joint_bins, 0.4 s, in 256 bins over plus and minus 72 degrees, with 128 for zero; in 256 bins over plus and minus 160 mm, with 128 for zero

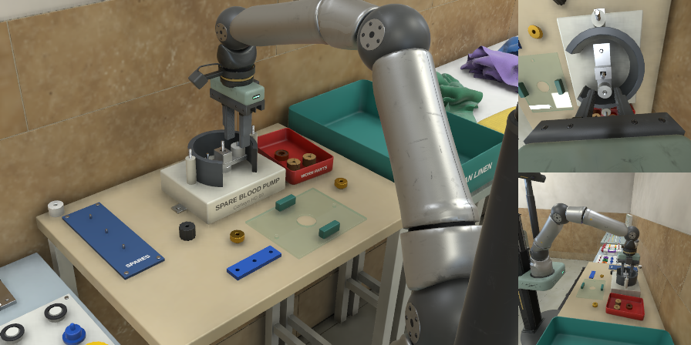R joints 33 41 34 73 -22 72 -90, 634 -139 111, 0 0 -100, 100 1 0, 36. Torso joints 414. Camera -239 576 710, 64 -57 -52, -66 -75 1

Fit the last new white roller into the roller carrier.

121 124 126 124 132 130 147 118 128
